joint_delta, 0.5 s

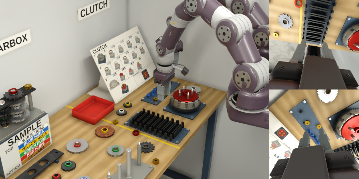R joints 20 51 17 72 0 40 99, 516 -353 169, -1 0 -100, -88 48 1, 30. L joints -25 37 19 96 0 28 17, 428 14 190, -1 0 -100, -14 -99 0, 45. Torso joints 907. Base. Camera -35 1343 1019, 36 -79 -50, -91 -41 0

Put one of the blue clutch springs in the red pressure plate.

R390604469395506528456500 L499500500500500500501500 B500500500
